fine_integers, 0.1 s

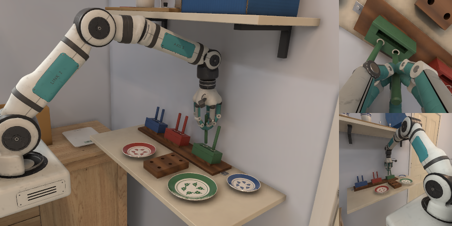R 689 -106 141, 7 -1 -100, 33 94 1, 7, tips 0 -11 147, 11 -4 147, 7 10 147, -7 10 146, -11 -3 147. Base. Camera -74 -838 534, 59 74 -32, 79 -61 4
68877,-10574,14148,5124,30326,62,741,0,-1099,14692,1091,-350,14710,682,986,14727,-725,972,14646,-1123,-328,14654,0,0,0

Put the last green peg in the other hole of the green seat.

68779,-10600,14053,5120,30303,56,0,0,-381,14378,159,-40,14179,72,82,14123,-125,264,14144,-207,-121,14168,3,1,0
